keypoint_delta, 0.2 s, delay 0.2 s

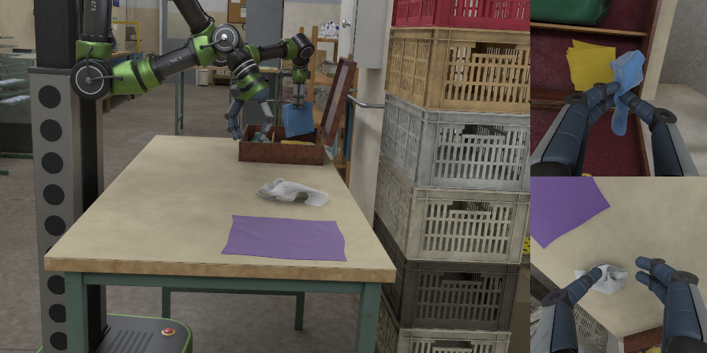R -28 253 1422, 0 100 0, -91 0 42, 46, tips 0 -32 146, 12 31 146, -12 31 147. L 140 271 2226, 0 100 0, 5 0 100, 0, tips 0 9 145, 12 -6 147, -12 -7 147. Base. Camera 1286, 1 25 97, 100 -5 0

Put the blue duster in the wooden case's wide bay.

R500500500496500502504500498t500500500i500500500m500500500 L500532501500500501500500501t500488494i500510495m500511495 B500500500
